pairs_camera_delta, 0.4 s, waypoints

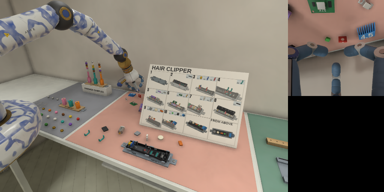R -37 -42 990, 34 69 64, -21 -60 77, 33, tips 0 -25 133, 21 12 133, -21 12 132. Base. Camera 467, -2 -90 -44

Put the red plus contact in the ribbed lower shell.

position x=+15 y=-2 z=+41 rotation rx=+1.8 ry=-4.5 rz=-4.0 grip=+1 thumb thumb_x=+0 thumb_y=+0 thumb_z=+0 index index_x=+0 index_y=+0 index_z=+0 middle middle_x=+0 middle_y=+0 middle_z=-1 | base forward=+0 left=+0 turn_left=+0.0
